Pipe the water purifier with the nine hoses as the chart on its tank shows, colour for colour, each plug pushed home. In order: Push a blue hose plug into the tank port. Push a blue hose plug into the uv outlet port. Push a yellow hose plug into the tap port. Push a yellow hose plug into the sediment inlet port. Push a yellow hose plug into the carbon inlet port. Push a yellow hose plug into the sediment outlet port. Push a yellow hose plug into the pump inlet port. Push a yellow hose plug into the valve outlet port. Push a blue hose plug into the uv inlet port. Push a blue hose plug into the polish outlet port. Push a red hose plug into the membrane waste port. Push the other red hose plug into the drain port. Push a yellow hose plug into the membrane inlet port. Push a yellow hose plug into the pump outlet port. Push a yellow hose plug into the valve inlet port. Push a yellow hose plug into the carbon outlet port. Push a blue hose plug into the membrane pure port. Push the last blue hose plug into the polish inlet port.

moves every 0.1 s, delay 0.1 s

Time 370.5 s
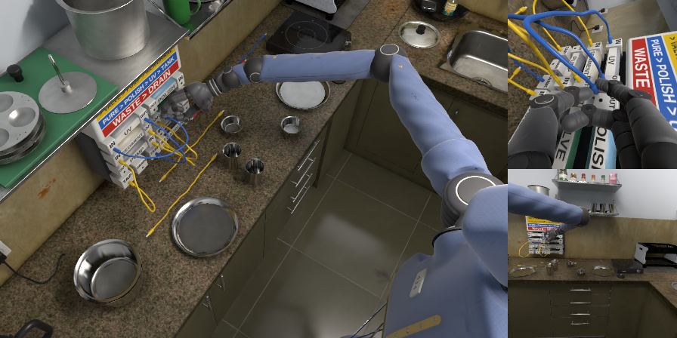C557 R420796502411534469463407505000t500490670i515513678m485475619e604741504

R494496504500506501500e495501499
R495497503500504501500
R496498501
R497498500
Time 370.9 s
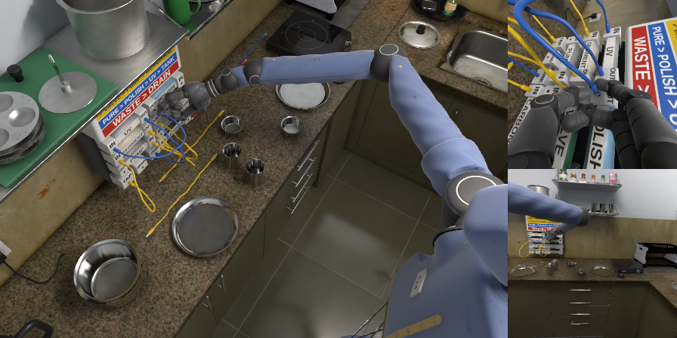C557 R418795504409533475464407508000t500490670i515513678m485475619e603741504

R498499499
R498498499
hold
R499498499
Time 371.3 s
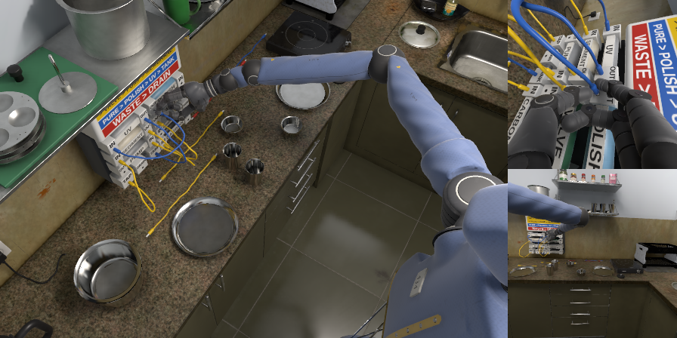C557 R417795504409533475464407508000t500490670i515513678m485475619e602742504

hold
R500498499
hold
hold
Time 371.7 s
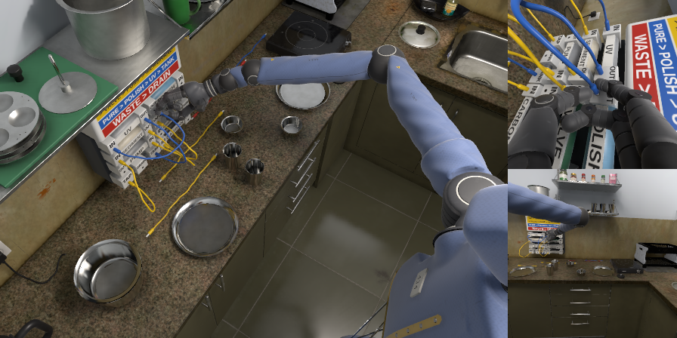C557 R417796504409533475464407508000t500490670i515513678m485475619e602742504

R499498500
R497498501
R496498502
R495498503
R494498503
